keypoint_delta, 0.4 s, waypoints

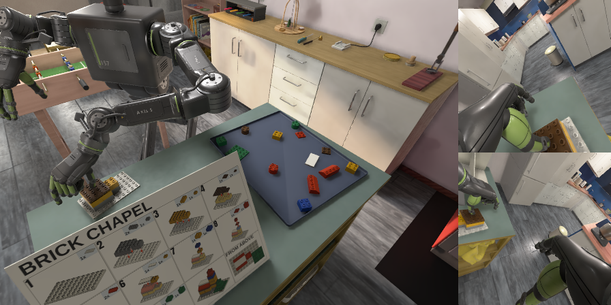R -595 400 627, 0 100 0, -22 0 -98, 96, tips 15 -12 123, 21 106 124, 4 106 125, -13 107 122, -28 104 102. L -417 543 414, -12 98 -14, 62 19 76, 48, tips 15 -4 124, 15 -91 125, 7 -43 74, -10 -40 65, -21 -39 60. Base. Camera 626, 1 69 73, 100 -1 0

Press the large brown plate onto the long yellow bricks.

R501499501499501500499500500 L500518500496499496502500503t500500500i500500500m500500500r500500500l501500499
